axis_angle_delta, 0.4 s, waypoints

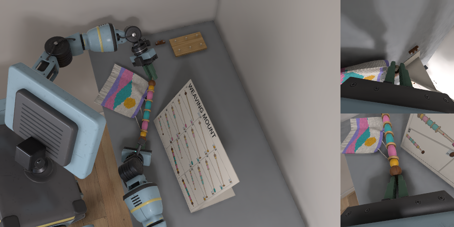R 485 65 18, 40 60 -69, 84 -54 3, 8. L 650 327 61, 14 -72 -68, 60 -49 63, 12. Base. Camera 337 -451 1440, 20 38 -90, 91 -41 3

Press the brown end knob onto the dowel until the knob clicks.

right position: 0.0 0.0 0.0; rotation: 0.90 -0.40 0.16 0.1; gripper: 0.0
left position: 0.0 0.0 0.0; rotation: -0.45 0.85 -0.28 0.1; gripper: 3.7
base: 0.0 0.0 0.0
